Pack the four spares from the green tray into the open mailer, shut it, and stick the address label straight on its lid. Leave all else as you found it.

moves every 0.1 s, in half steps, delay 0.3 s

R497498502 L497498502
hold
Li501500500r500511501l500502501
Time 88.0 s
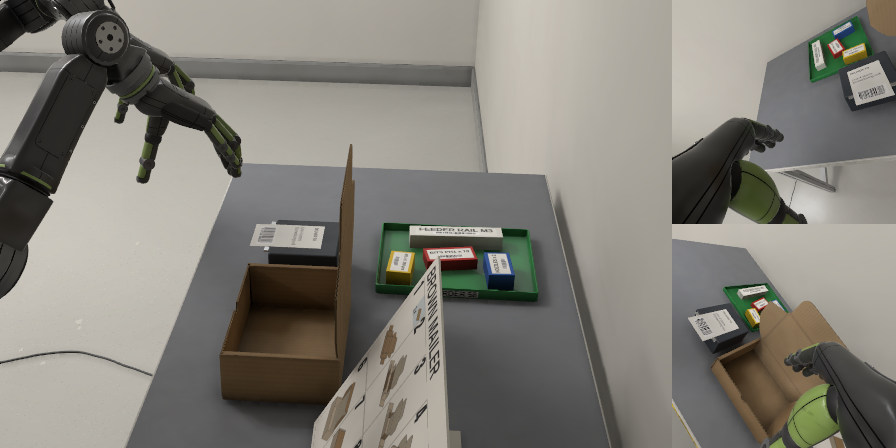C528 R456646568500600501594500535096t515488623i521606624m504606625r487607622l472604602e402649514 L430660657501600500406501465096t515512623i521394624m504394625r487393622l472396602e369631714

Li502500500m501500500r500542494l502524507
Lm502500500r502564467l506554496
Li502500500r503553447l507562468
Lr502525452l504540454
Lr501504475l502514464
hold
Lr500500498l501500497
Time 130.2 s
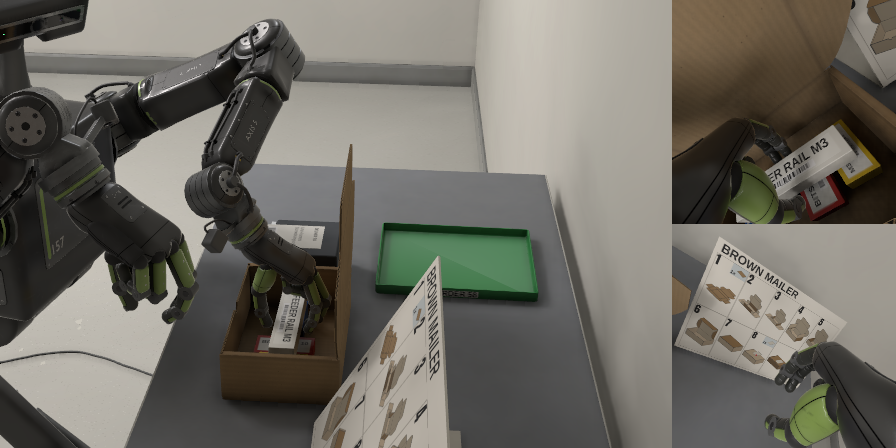C528 R458646482500600500595500469034t515523625i524571625m506571625r490540566l478539559e382649474 L489706568500600498400500509046t515483624i524423625m506423625r490459563l478460557e480630642

L497432504l500500501e483470510
L499466503r500501501
Lr500501501
hold
Ll501501501
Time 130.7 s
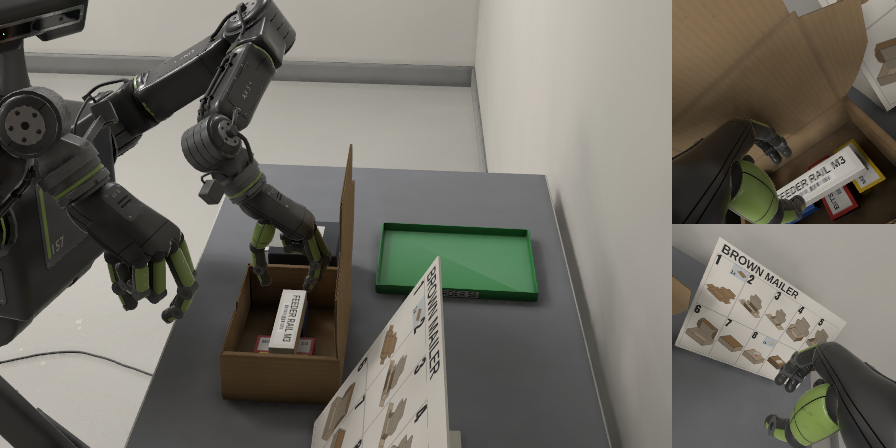C528 R458645482501600500595500469034t515523625i524571625m506571625r490540566l478539559e382649474 L489687568500600498400500508046t515483624i524423625m506423625r490459565l478460559e476623646

hold
B499499501
B494495510
B485486527
B476476545
B470469557
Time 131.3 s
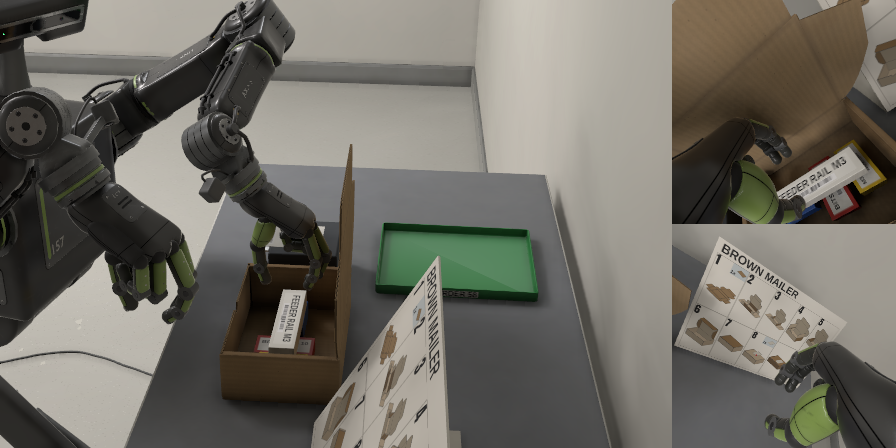C528 R458646482500600500595500469034t515523625i524571625m506571625r490540566l478539559e382649474 L489688568500600498400500508046t515483624i524423625m506423625r490460566l479461560e475622646

B469467560
L499498498 B471471554
B478478541
B487487524
hold
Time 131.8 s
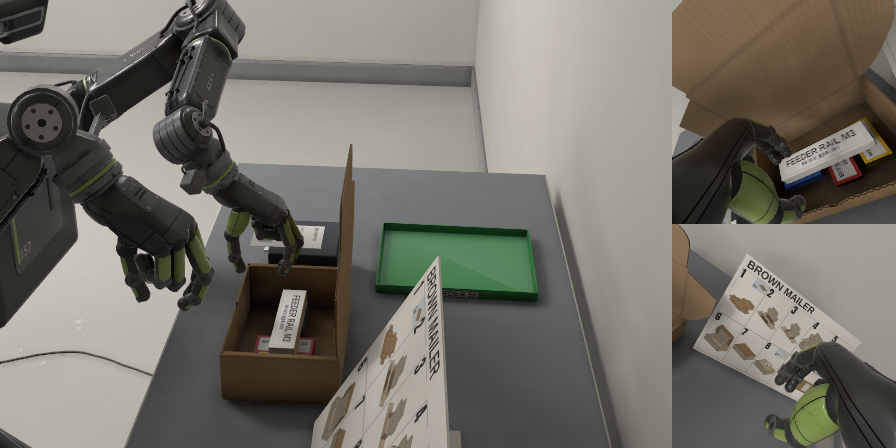C528 R461645488501600500599499485034t515523625i524571625m506571625r490540566l478539559e388649467 L478687577501600498400500492046t515483624i524423625m506423625r490460566l479461560e452622652

hold
hold
hold
hold
hold
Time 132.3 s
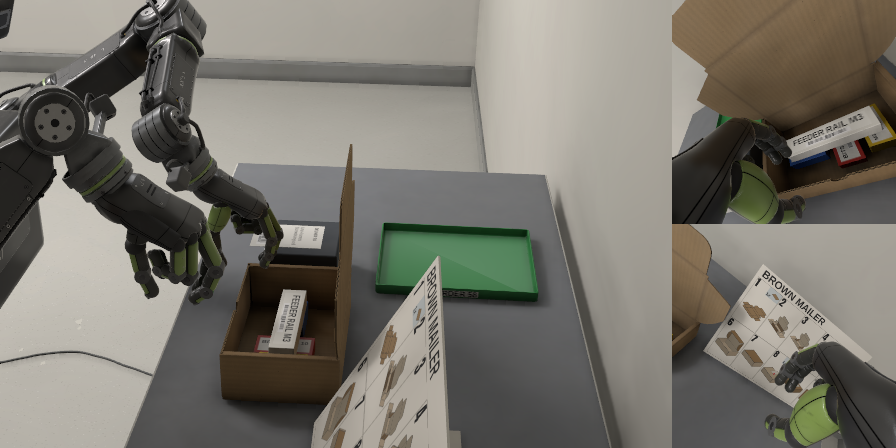C528 R463645490500600500600500493034t515523625i524571625m506571625r490540566l478539559e392649464 L473687581501600498401500484046t515483624i524423625m506423625r490460566l479461560e440623654

hold
hold
R535506533499500503500 L530466529499506503500t500495500i500505500m500505500
R569516562500500504500 L559434552500512504500
R585520579499500507500 L573420565500514504500i500505500
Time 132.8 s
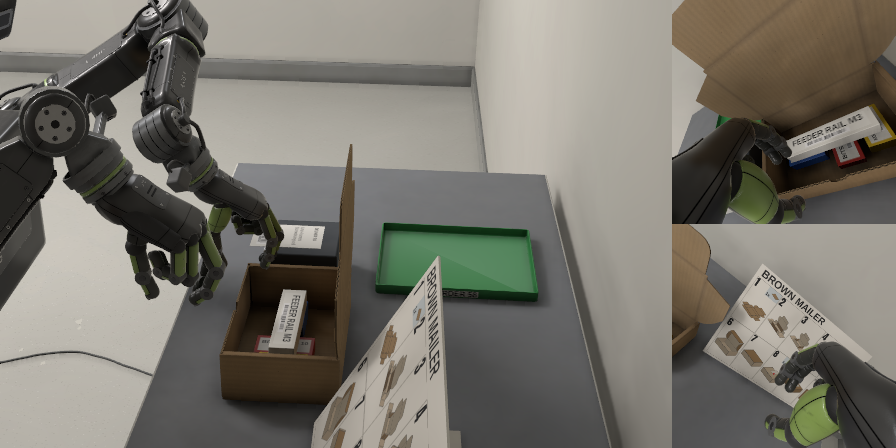C528 R463646490500600501600500493034t515523625i524571625m506571625r490540566l478539559e392649464 L473688581500600498401500484046t515483624i524423625m506423625r490460566l479461560e441622653

R584520577 L573422565501512506500t500497500i500501500m500501500
R582520573500500504500 L572418563501512506500t500489498i499505499m500505499r500499498l500499498
R580520570500500504500 L573418560500514504500t500498500i500502500m500502500r500500499l500499500e493498520
R582518573500500504500 L579420559500516504500t500492498i500506499m500505499r500500498l500499498
R581518576500500504500 L583430555501516506500t499505501i501498501m500498501r500500501l500500501
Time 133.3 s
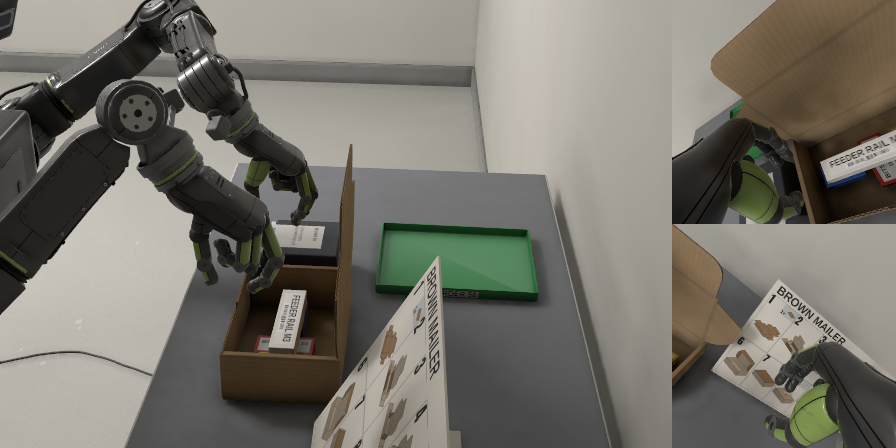C528 R480650505496600500600504493034t515523625i524571625m506571625r490540566l478539559e407646472 L487673593496600499400496493036t515479624i524428625m506427625r490460566l479461560e439623665

R584520577500500504500 L579466527500512504500
R577518569499500503500 L568500499501508502500
R546510541 L540508489i500499500
R512500514 L510502494
hold
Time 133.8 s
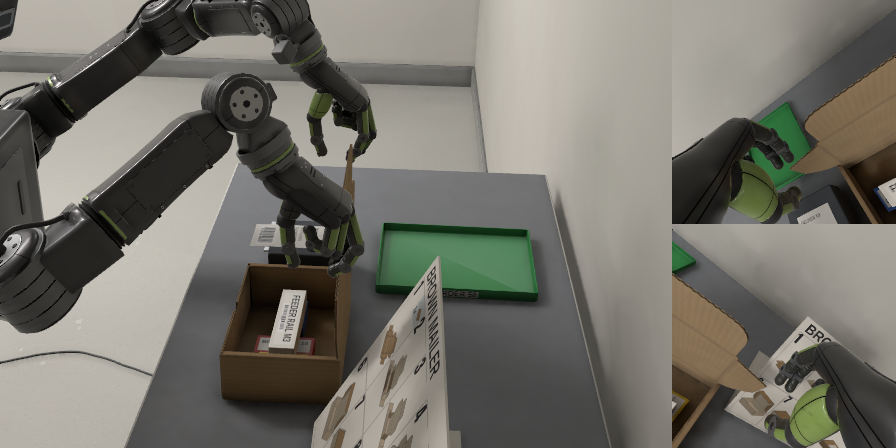C528 R500655522491600501599509493034t515523625i524571625m506571625r490540566l478539559e426642490 L506655606490600500401490505028t515473623i524431625m506430625r490460565l479460559e440625664

hold
hold
hold
L501500502
L500500500
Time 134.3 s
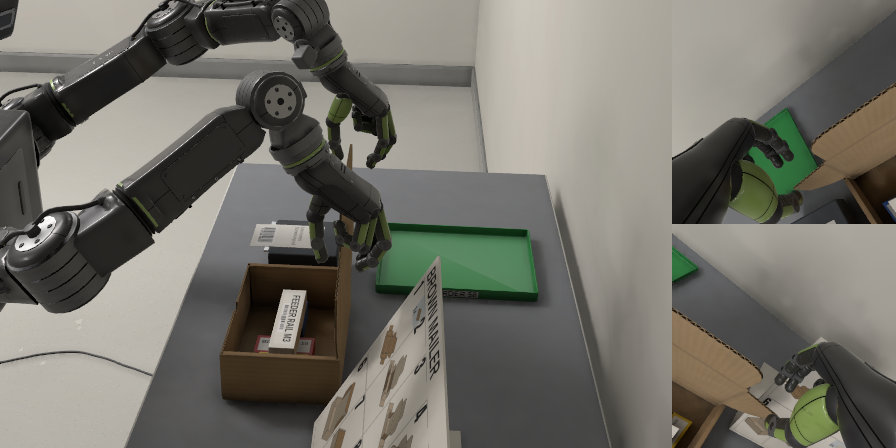C528 R508657530490599500599510493034t515523625i524571625m506571625r490540566l478539559e430642496 L513656605490599501401490507034t514477624i524429625m506428626r490460566l479461560e442627660

hold
L498498501
hold
hold
R491526500500502500500t500506500i500496500m500496500 L494532501t501495500i500505500m500505500
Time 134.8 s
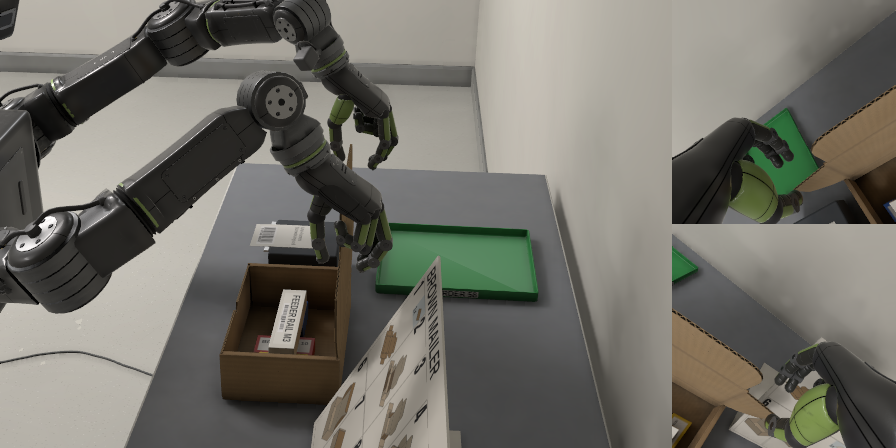C528 R509657530490599500599510493034t515523625i524571625m506571625r490540566l478539559e431642497 L514657605490599501401490507034t514477624i524429625m506428626r490460566l479461560e442627659

R486554499 L490562499e505518525
R490560499500502500500i500496500m500496500 L493564499i500506500m500506500e504518520
R496548500t500505500i500496500m500496500 L496548500t500496500i500506500m500506500
R497532502t500505500i500496500m500496500 L497532502t500496500i500506500m500506500
R497518504i500496500m500496500 L497520502i500506500m500506500
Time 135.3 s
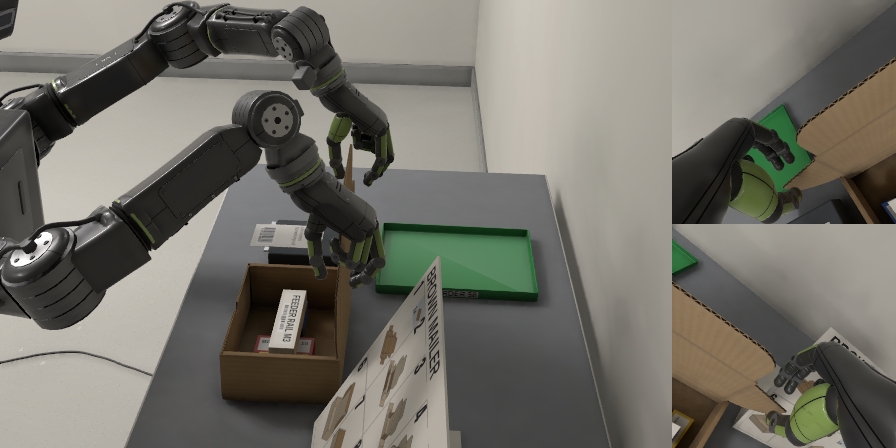C528 R507665529490599501599510492026t515527625i524568625m506568625r490540566l478539559e430645493 L513665605490599501401490507026t515473624i524433626m506433626r490460566l479461560e443629662

R498508501t500505500i500496500m500496500 L497508504t500496500i500506500m500506500
Rt500505500i500496500m500496500 Lt500496500i500506500m500506500
R498498501t500505500i500496500m500496500 L498498501t500496500i500506500m500506500
Rt500505500i500495500m500496500 Lt500496500i500506500m500506500
Rt500505500i500495500m500496500 Lt500496500i500505499m500505499
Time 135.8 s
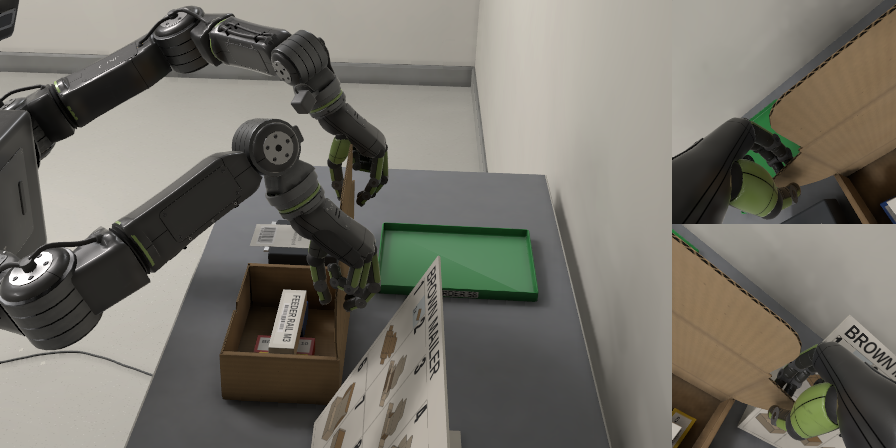C528 R507671529490599501599510491014t515534625i524562625m506562625r490540566l478539559e429649490 L513672605490599501401490507012t515468624i524442626m506441626r490460566l479461560e444632665

Rt500505500i500495500m500496500 Lt499496500
R497496502t500500499i500495500m500496500 L496496500
Ri500495500m500496500 L494496501t500494498i498504499m500503498r500500499
R496496500t500505498i500499499m500499499 Lt501488496i497507498m500506497r500500497l500500497
Rt501514496i499497498m500498498r500501498l501500499 Lt502483493i497510496m499508495l501500497
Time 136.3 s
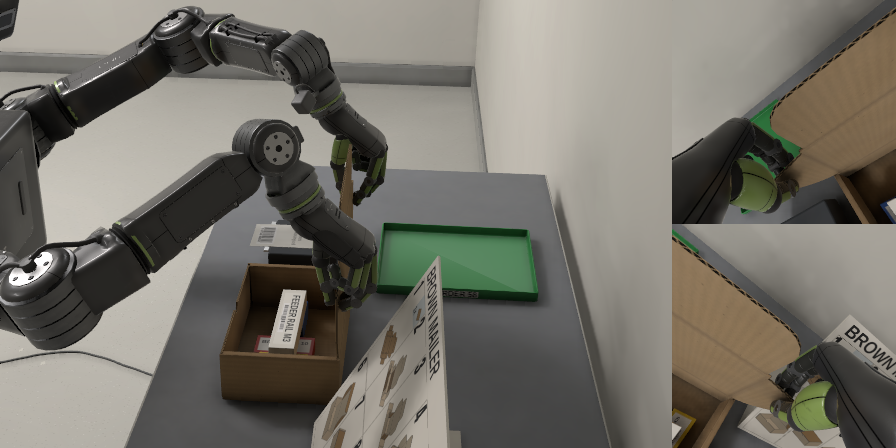C528 R507672529490599501599510491002t515540625i524556626m506556625r490540566l478539559e429650490 L513672605490599501401490507001t515464625i525448626m506448625r490460566l479461560e444632665

Rt502520493i498495497m500496497r500500497l501500497 Lm499508496r500500497
Rt502519493i498492497m500493497 Li498510496m499508496r500500497l501499498
Rt501517494r500500497 Lt502484494l500500498
R497496502500504500500t501516494m499492496r500500497l501500497 L496496500500496500500r500500497l500500498
R490498503501518502500 L489496501499482503500r500500497l500500498
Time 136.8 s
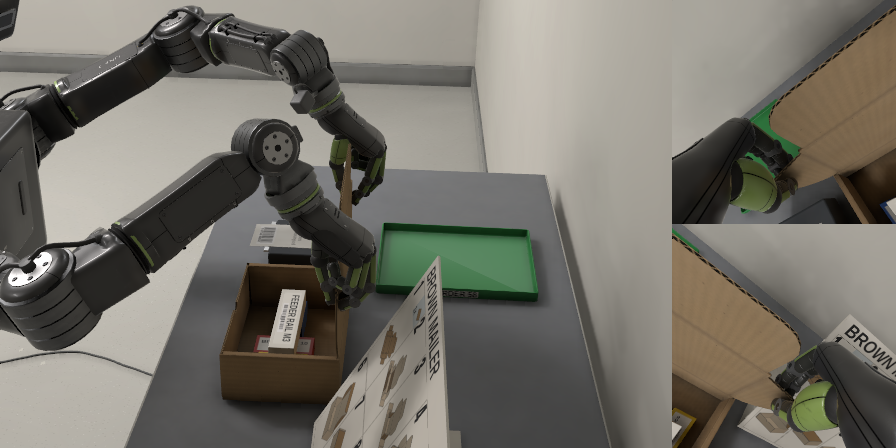C528 R507671529490599501599510492000t516542624i524555625m506556625r490540564l479539558e429649490 L513672605490599501401490507000t515462624i524449625m506449625r490460563l479460557e444632665

R481498504502534503500r500500497 L482498501499466503500
R480498504500540504500r500500497l500500498 L478498498499460503500t502483494r500499497l500499498
R481500506500542504500 L477498497500460504500
R481500511502542503500 L479500496498458505500e499484469
R483500514502540503500t504516494r500501498l500501499 L482500492497458504500t504482493i498506497m499509496r499499499l500499498
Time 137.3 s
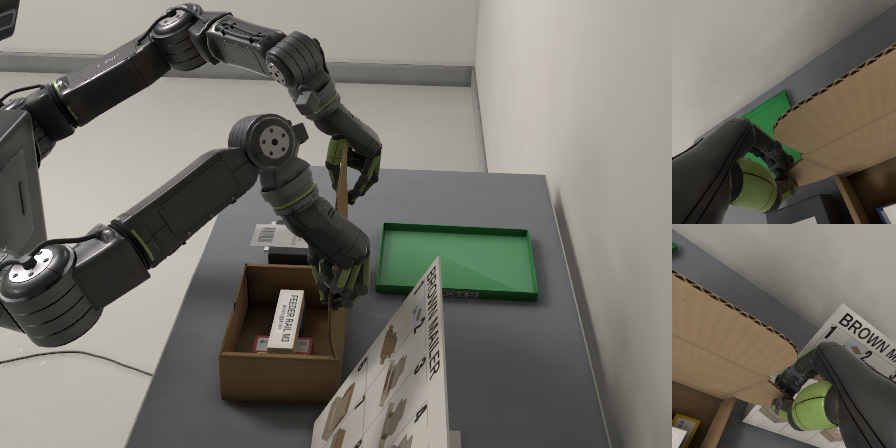C528 R505671530489599503597511479000t515542624i524555625m506556625r490540561l479539554e429649491 L511672605489599499401489494000t515463624i524450625m506449625r490460559l479460554e443630664

R482500517502540503500 L480500488497458504500
R484500520504540503500e507478521 L481498486497460504500
R485500522504540503500m500490496r500501499l500501499e504466523 L481498483496460505500t506483494r500499499
R485500522505540504500i498490496m500491496e504462528 L482500480496458505500
R488502523506540503500e502462529 L485500481495458503500i497509497r500499499
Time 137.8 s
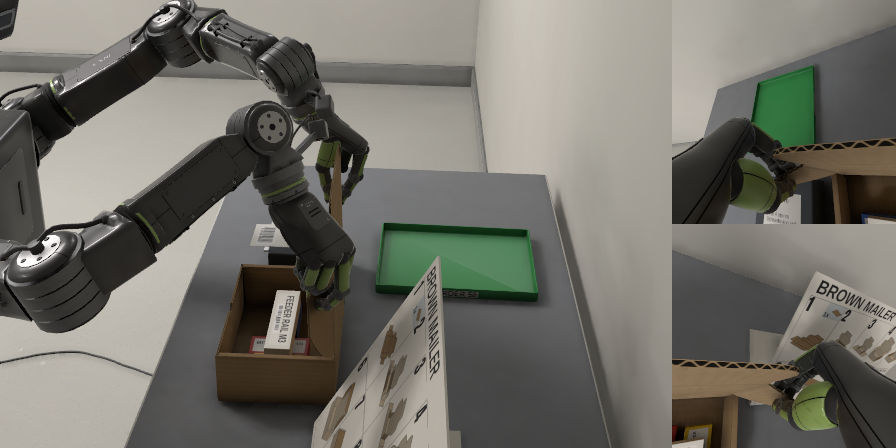C528 R501672531488599509581515444000t514542624i524554625m506557625r490540558l479540552e430646494 L506672604487599493411486457000t513462624i524451625m506448625r490458557l478458551e443627658

R490502524505540502500t502515494m500493497r499501499l500501499e501462531 L487500480495460503500
R490502524505540502500e502464533 L488502479495460503500
R492504523506540503500e504466537 L489502481495458503500i497511496m500506497
R493504524506540503500e503466537 L491502480493458504500
R496504525506540503500e502468540 L493502479493460504500
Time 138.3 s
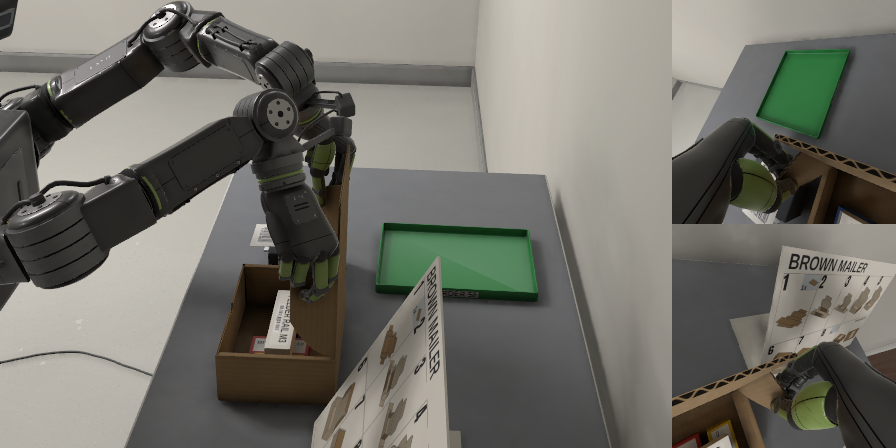C528 R498671535492598517554518418000t516542624i524557626m506554624r490541557l478541551e430636500 L503672600489598485434481428000t515462624i524448626m506450625r490457556l478458551e443626650

R497504524507538501500e505478538 L496504480495460503500
R495506524507534496500e507498521 L492504482495466498500
R483510519506516485500t499515494m499496498r500501500 L482510487492482486500
R471516514503498476500 L470514496493500474500
R465520511501490470500 L463518500493510472500t501482493m499504498
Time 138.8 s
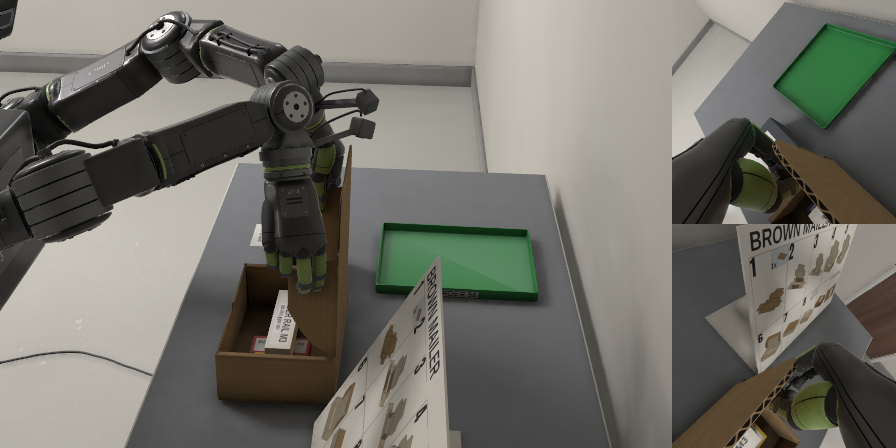C528 R497671540500597524516524404000t518542624i525558626m507554624r490542556l478542551e430628509 L501672595496597476469476408000t516463624i523447626m507451625r490457556l478458551e444627640

R465522511501488470500 L463522500495512471500
R467524511501486470500 L468524500494512469500e485480547
R469528510500484470500 L468526500495514471500
R471530509497484470500t497515494m500497499 L470528499498516471500t500482493i498512495m500502499
R474532510497484470500 L472530499498516471500
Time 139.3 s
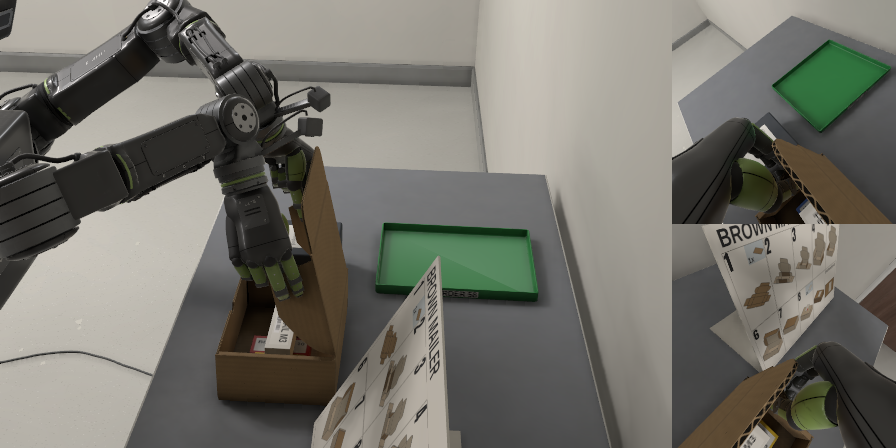C528 R490675541524594525521520404000t518542624i525559626m506553624r490543556l478542551e424627498 L494675595520594472464480409000t517463624i523447627m506452624r490457556l478458551e441623651

R476534511495482471500 L473532501500516470500
R480532509495482475500 L477532499501516472500t498483493
R487522510498486485500 L486522496500514484500
hold
Rt495515494m500498499
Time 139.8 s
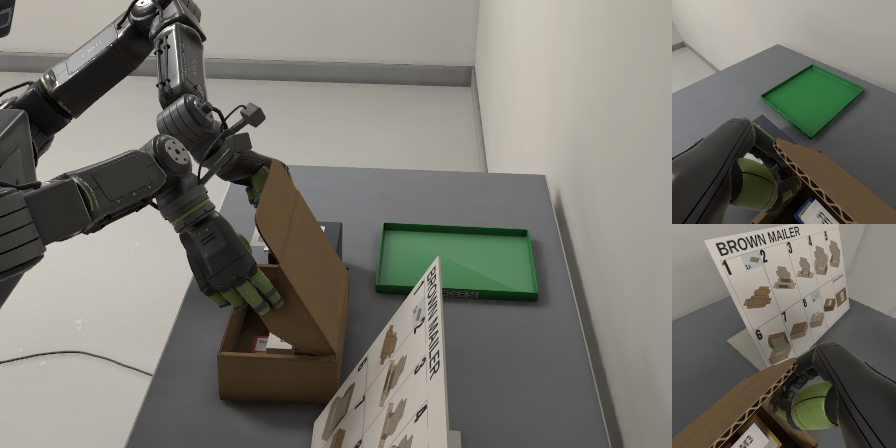C528 R483681541547585524536507407000t518542624i525560626m506553624r490543556l478542551e417630488 L488682596542585468450493414000t518463624i525445627m506452624r490457556l478458551e437619659

L499502494498504501500t496483494m500501500
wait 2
Rt496511496i498489496m500499499
Rt499503499i499497499m500499500 Lt495485494i497513495m500499500
Rt500499500i500501500m500501500 Lt495486495i497512496
Rt500497500i500503500m500504500 Lt495487495
Rt499493500i500505500m500506500
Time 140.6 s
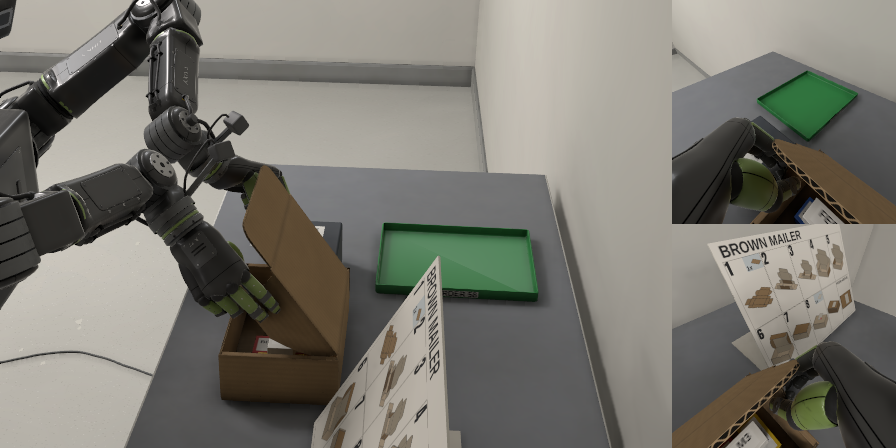C528 R482682541551583525539504408000t518542624i525560626m506553624r490543556l478542551e416631485 L487683596546583468447496415000t518463624i525445627m506452625r490457556l478458551e437619660

Rt497485500i500509499m500512501r500498504l500499501 Lt495488496
Ri499507498r500499504l501498505 L499502494
Rt498492500r500498507l500498504
Rm500503500l501499506 Lm500500501
Rt499501499i500499499r500499505 Lt495488495
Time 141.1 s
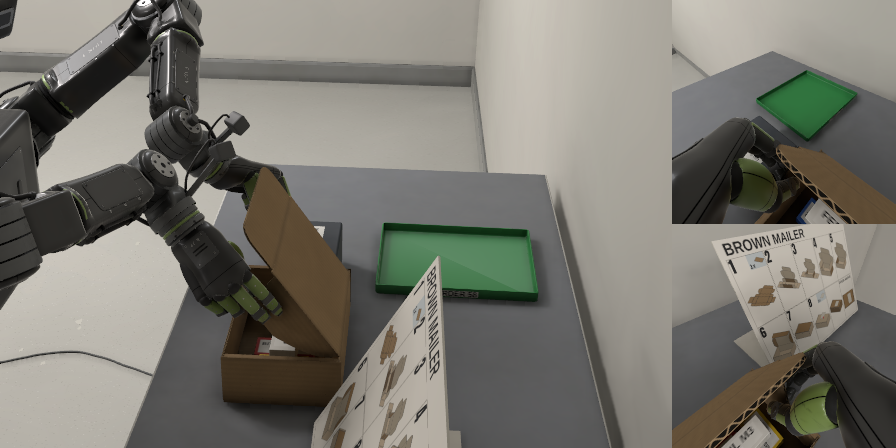C528 R483683542550583526540505408014t518534625i524567626m506559624r490542557l478542551e416631486 L487683596546583467447496415000t517463624i525445627m506450625r490457556l478458551e437619660

R494494501498498501500t499493499i500506499m500509500r500500502l501499504 Li497511496
R474470498494492501500t499481500i500520499m500520500r500500502l500500502
R455444498492486502500t500473500i499531498m500521501
R449428494496486509500t500479500i500522499m500522499l500500501 Lt496488496i498509497m500505497
R452426492501492518500i500505501m500512500
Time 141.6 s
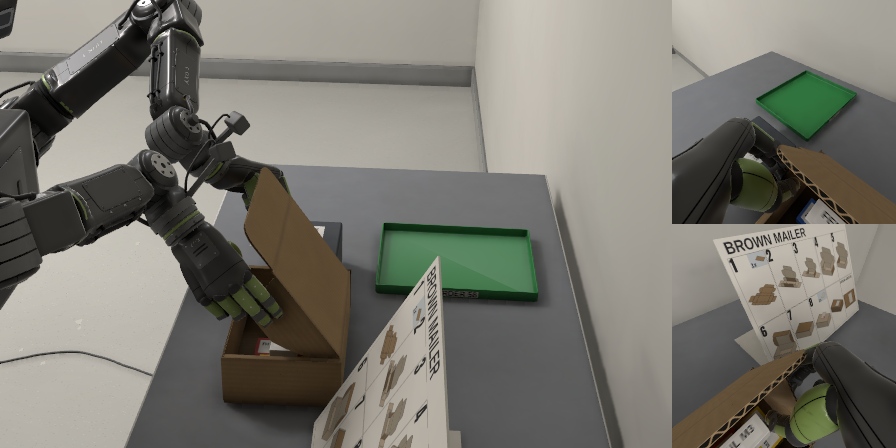C528 R482683542549583526541505409030t516526624i523574624m506568625r490540565l479539558e416631485 L487683596546583467447496415001t517463624i525446627m506450626r490457556l478458551e437619660

R457424492506496527500i501494502 L496502497
R462422494509496532500e470474500 Lt495487496m499502499
R480422497510496534500e486472512
R504428503509494532500e508474527
R542438513507492533500
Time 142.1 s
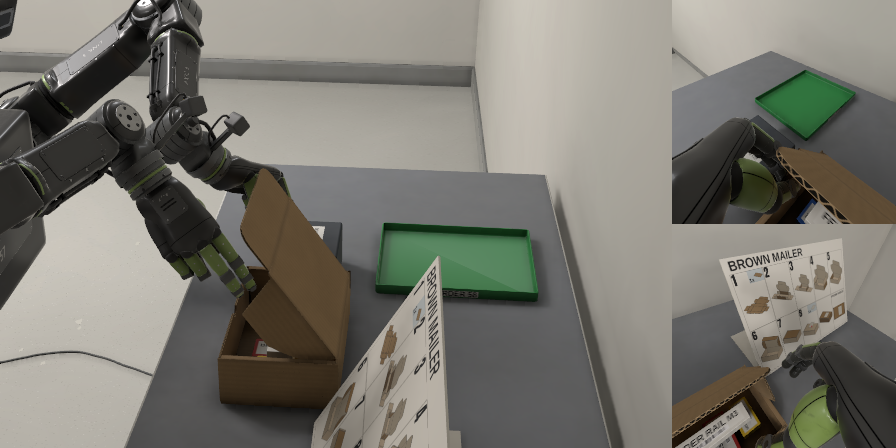C528 R470665540537588529548509413082t515500624i523597625m506595625r490540566l478539560e406625481 L487683596546583467447496416000t517465625i525447626m507452625r490457556l478458551e437619660

R571452520506490531500
R579478527504490528500
R571508529504492523500
R561542535503492517500
R553566537503494514500 Li497509496m500500499
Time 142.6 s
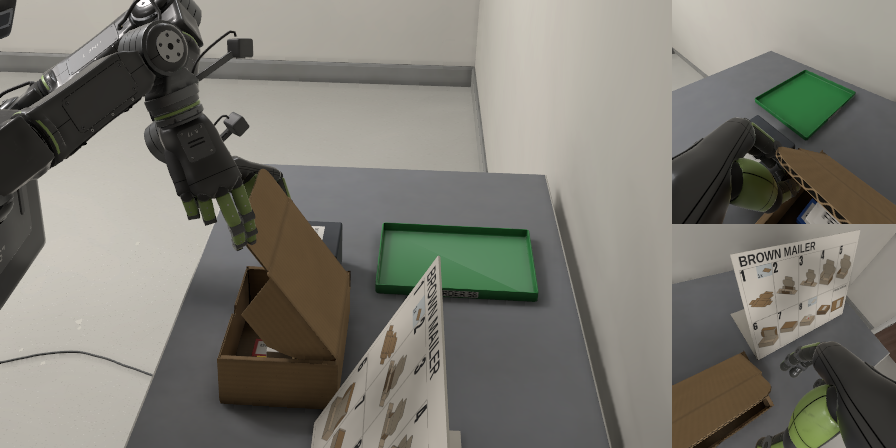C528 R474648542506593537548530417081t515499624i524595625m506595625r490540566l478539560e411619491 L487683596545583467446496416000t516464625i525447627m506452625r490457556l478458551e437619660

R550576536502496512500
R548580537502496512500
R549580539502494512500
R544574537502494512500
R523558529500496509500
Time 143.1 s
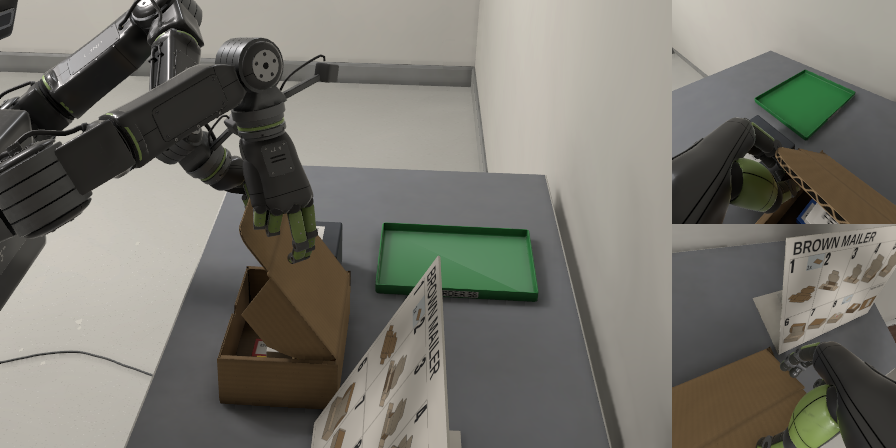C528 R491660551487591540547541422081t515499624i524595625m506595625r490540566l478539560e427625506 L487683596545583467446496416000t516464625i525447626m506451624r490457556l478458551e437619660

R504540519500498504500 Lt496491497i498507498
R497518506 Lt499497499i499502499
Lt500501500i500499500m500499500
Lt500503500i500496500m500496500
Lt500505500i500493500m500493501r500500501
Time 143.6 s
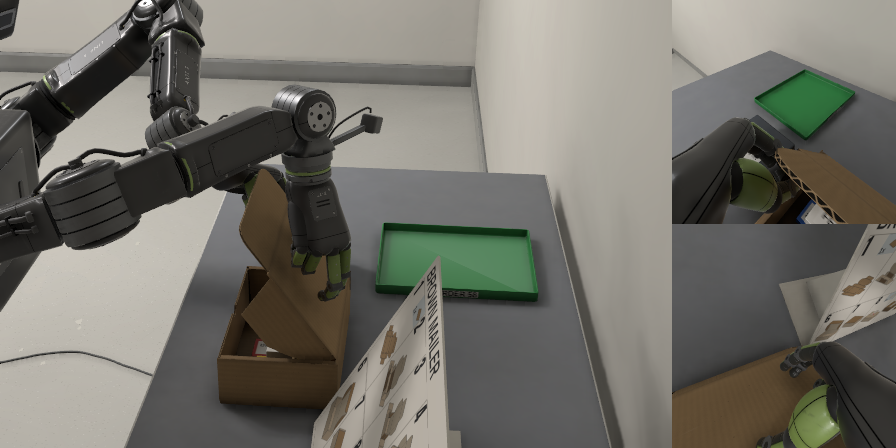C528 R499678560476588540546547424081t515499624i524595625m506595625r490540566l478539560e436634516 L487683596545583467446495416001t516465625i525447626m506451624r490457556l478458551e437619660

Lt499511499i500486500m500485501r500503503l500501501
Rt498501501 Lt499508499i499488499m500486501r500502506l501502505
Lt499503499i499493499r500501504l500502504
Lt500499500i499499499r500500503l501501506
Rt498502500 Lt500498500i500501500r500500502
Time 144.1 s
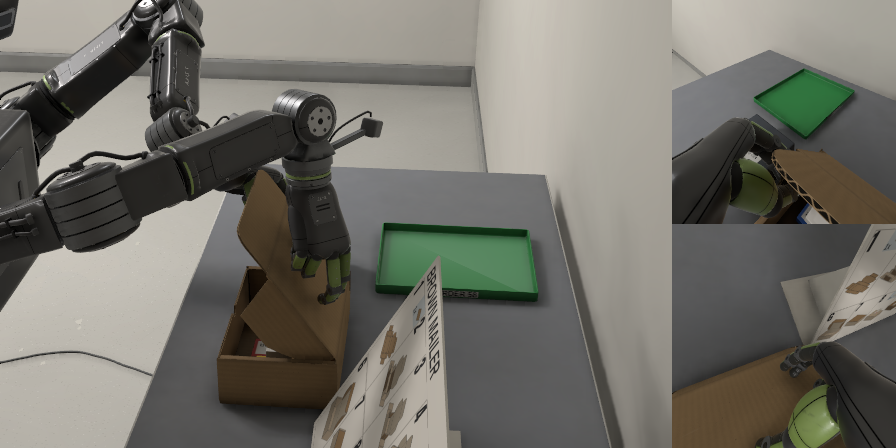C528 R499678560476588540545547424082t516498624i524595625m506595625r490540566l478539560e436634516 L487684595545583466446495416014t516470625i524439626m506444625r490458557l478458551e437619660

L492490502t500503500i500497500m501495500l501500504
R497500502 L471466505504506500500t500503500r500500502l500500502e480476509
Rt497502500 L452442508511512499500r500500502e464462518
L446432510513518495500m500499500r500500502l500500501e458462523
Re499496503 L449434508515522494500r500500502e460466527
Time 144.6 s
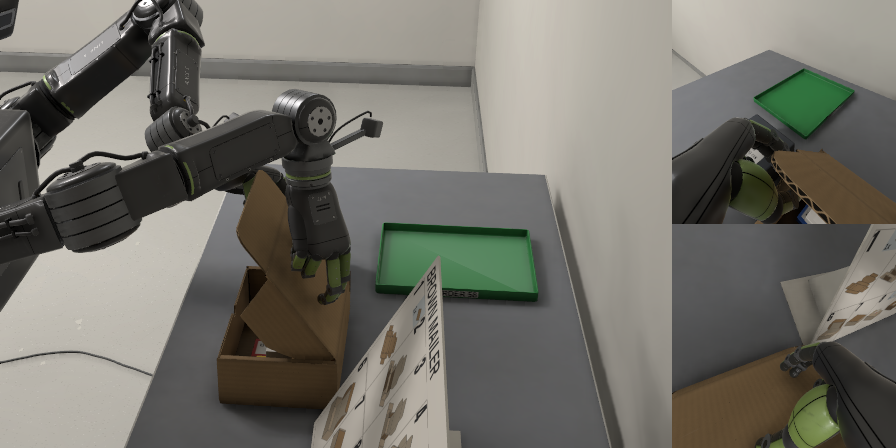C528 R499678560476588540545547424081t516499625i524595625m506595625r490540566l478539560e436634516 L487683596545583466445495416026t515474624i524433625m506433625r490460562l479461558e437619660

Rt497502499 L457434505516528491500r500500502e461470529
L463436504517530490500
R497498499500500500500 L463438504519530489500
R497498499 L464438502518532488500
Rt498500500 L468442492517532489500t500495500i500502500m500502500r500500499l500500499
